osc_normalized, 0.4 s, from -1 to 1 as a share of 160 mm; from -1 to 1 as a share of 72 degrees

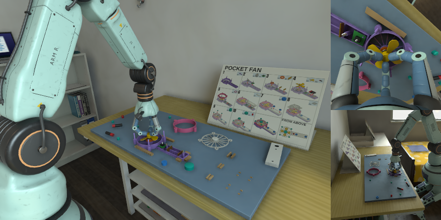R 365 58 53, -1 0 -100, 0 100 0, 15, tips 0 -16 133, 13 7 133, -14 7 133. Base. Camera -111 -498 441, 67 64 -37, 67 -74 -6

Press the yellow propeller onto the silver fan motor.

[0.001, 0.000, -0.017, 0.000, 0.000, 0.000, 1.00, 0.000, 0.019, -0.012, -0.019, -0.009, -0.016, 0.018, -0.010, -0.016, 0.000, 0.000, 0.000]
